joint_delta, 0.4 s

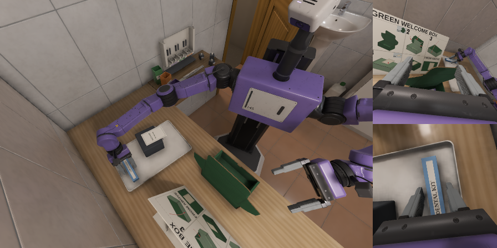R joints 75 50 113 36 69 101 -113, 626 -488 23, 18 38 -91, 90 -44 0, 49. L joints 169 48 28 121 -7 -15 168, 521 98 350, 60 -71 -36, -61 -70 37, 94. Torso joints 659. Base. Camera 740 -88 844, -49 -27 -83, -46 89 -2

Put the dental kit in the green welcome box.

R508501497499497508497472 B500500500
